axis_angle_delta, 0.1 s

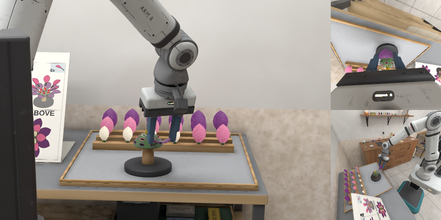R 358 -405 118, 37 0 -93, 1 100 0, 42. Camera -757 -1 464, 91 -34 -23, -34 -94 1

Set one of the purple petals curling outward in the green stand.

position: 0.3 0.0 -0.1; rotation: 0.76 -0.65 0.00 0.5; gripper: 3.9
